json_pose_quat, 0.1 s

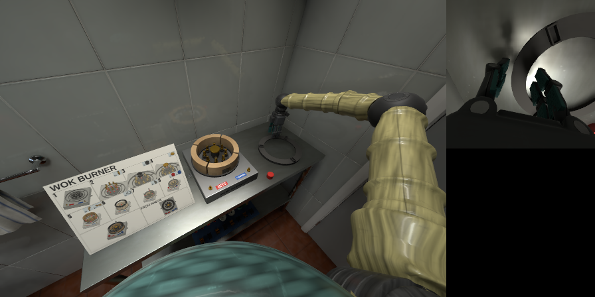R 884 -484 52, 0 1 -100, -100 0 0, 53. Base. Camera 132 -15 679, 71 -11 -69, -16 -99 0
{"arm": {"position": [0.884, -0.484, 0.052], "rotation": [0.003, -0.707, 0.708, 0.003], "gripper": 0.053}, "base": [0.000, 0.000, 0.000]}

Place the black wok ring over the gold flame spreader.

{"arm": {"position": [0.884, -0.483, 0.028], "rotation": [0.004, -0.707, 0.707, 0.001]}}
